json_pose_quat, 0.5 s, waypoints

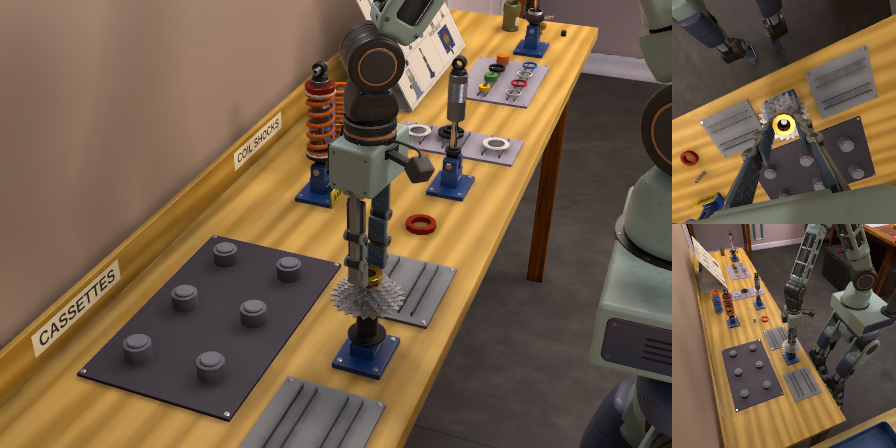R 397 36 151, 0 0 -100, 16 99 0, 37. Base. Camera 68 949 806, 32 -79 -53, -93 -38 0
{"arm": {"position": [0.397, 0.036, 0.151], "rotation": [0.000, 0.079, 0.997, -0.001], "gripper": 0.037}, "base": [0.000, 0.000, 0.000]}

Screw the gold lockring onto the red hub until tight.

{"arm": {"position": [0.397, 0.036, 0.150], "rotation": [0.000, 0.079, 0.997, -0.003], "gripper": 0.032}}
